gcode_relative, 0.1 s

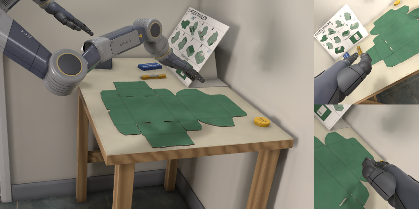R 705 -150 930, 4 2 -100, 99 14 5, 40, tips 51 90 67, 26 137 105, 4 153 102, -18 145 98, -39 125 83. L 426 218 996, 0 0 -100, -100 0 0, 44, tips 57 -91 69, 27 -146 94, 4 -153 102, -18 -145 97, -38 -123 85. Base. Camera 145 -1222 1389, 40 83 -40, 92 -39 9

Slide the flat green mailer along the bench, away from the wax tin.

T1 G91 G1 X3.2 Y-7.8 Z0.5 A-0.4 B0.1 C-0.5 S40.3
T1 M100 (thumb) 3.4 2.1 1.4
T1 M100 (index) 0.8 0.5 -1.4
T2 G91 G1 X0.0 Y0.0 Z0.0 A0.0 B0.0 C0.0 S43.7
